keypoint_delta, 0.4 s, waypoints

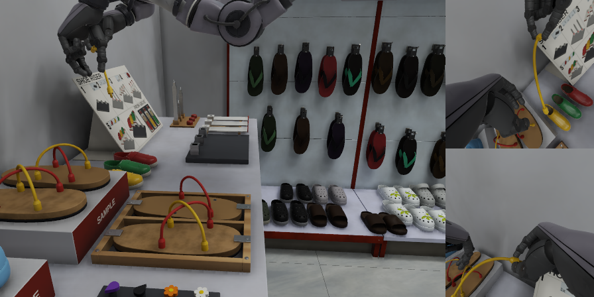R -359 37 931, -7 78 -62, -98 -17 -10, 0, tips 15 35 124, 21 56 125, 5 45 63, -12 43 55, -28 40 51. L -305 77 773, 21 97 -13, 94 -23 -26, 27, tips 14 -26 124, 22 -68 125, 5 -68 125, -11 -40 66, -27 -38 59. Base. Camera 390, 0 34 94, 100 0 0

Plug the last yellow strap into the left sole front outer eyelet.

R500500501496500499505501500t505516494i499485493r500500500l500500500 L501501499504498500496500502t500500500i500499501m500500500r500499499l500500499 B478440451
